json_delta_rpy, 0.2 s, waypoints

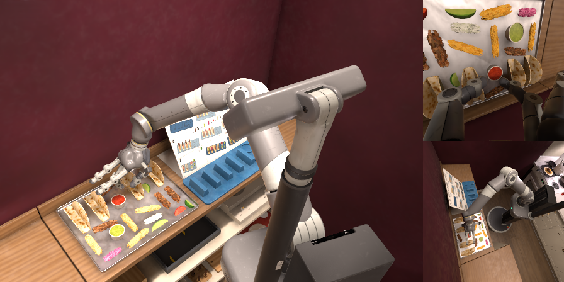R 574 382 1005, -8 32 -94, -23 92 33, 23, tips 0 -25 176, 30 124 157, 0 22 178, -30 124 157. Base. Camera -404 455 2083, 69 -28 -67, -33 -94 5

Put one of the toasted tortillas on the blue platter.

{"arm": {"position": {"x": -0.2, "y": 1.1, "z": 0.5}, "rotation": {"roll": 0.0, "pitch": -0.1, "yaw": 0.5}, "grip": 0.16, "thumb": {"thumb_x": 0.0, "thumb_y": -0.4, "thumb_z": 0.1}, "index": {"index_x": 0.0, "index_y": 0.3, "index_z": 0.1}, "middle": {"middle_x": 0.0, "middle_y": 0.4, "middle_z": 0.1}, "ring": {"ring_x": 0.0, "ring_y": 0.3, "ring_z": 0.2}}, "base": {"forward": 48.8, "left": 1.9, "turn_left": 4.8}}
